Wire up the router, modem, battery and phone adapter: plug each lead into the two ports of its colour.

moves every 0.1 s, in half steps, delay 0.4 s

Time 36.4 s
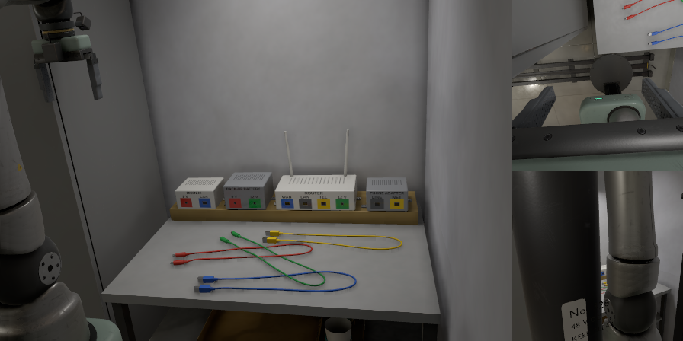C520 R396542508500600500597500477110e397494418

hold
B500498497
B500494488
B500488475
B500483463
B501477453
B502472444
B503468436
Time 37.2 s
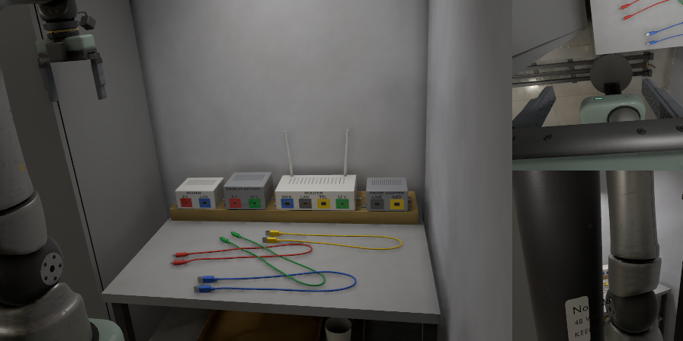C520 R400542508500600500597500475110e399494418

B505466430
B508465427
B510464425
B511465426
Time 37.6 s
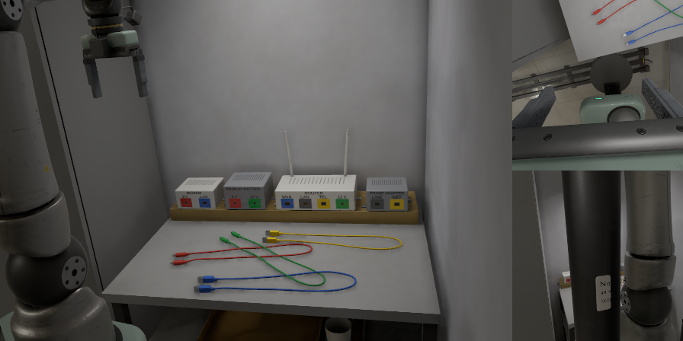C520 R427542504500600500592500460110e410494416

B513467429
B514470433
B514474440
B513479448
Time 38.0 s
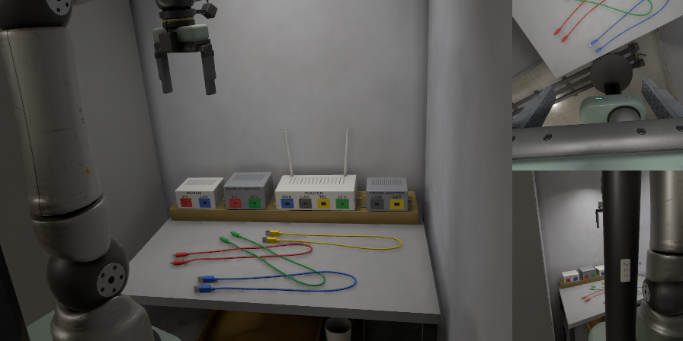C520 R466542493500600500580500440110e429494411

B512483457
B509488468
B505493481
B502497493
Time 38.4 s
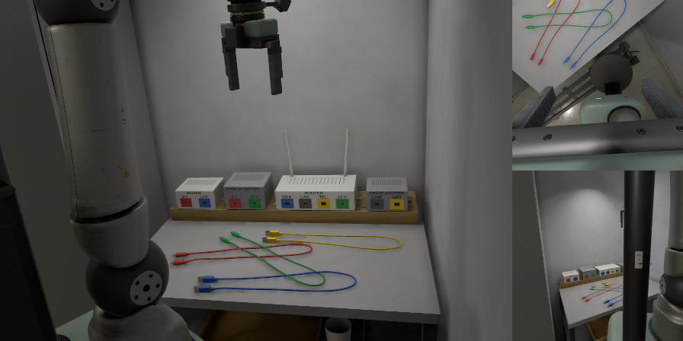C520 R498542480500600500567500426110e446494406

hold
hold
hold
hold
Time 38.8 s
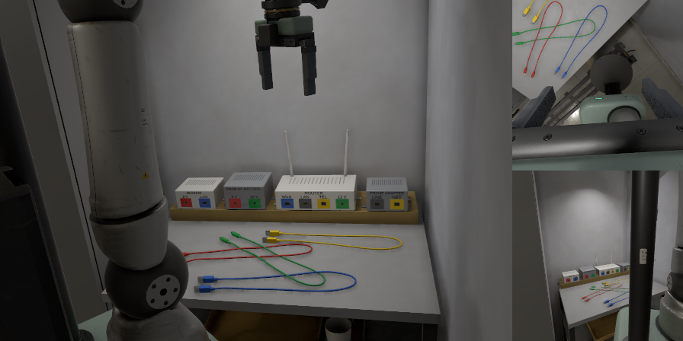C520 R510542473500600500560500420110e454494404

hold
R499518514504488501494
R497540530508476502481
R496566552512458503500
R493588570516444504468
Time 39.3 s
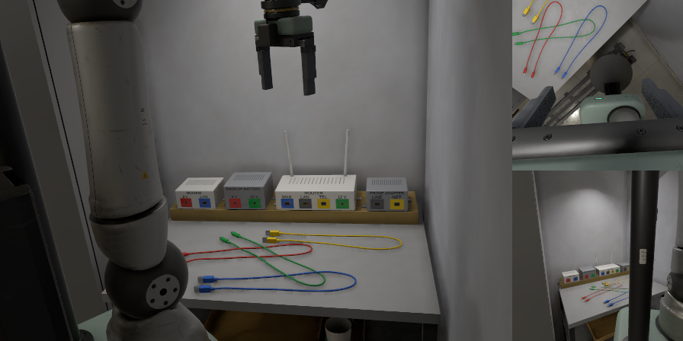C520 R510542473500600500560500420110e454494404

R493598579518438502500
R491600578520436503486
R489600578521434505500
R491600580519436505490
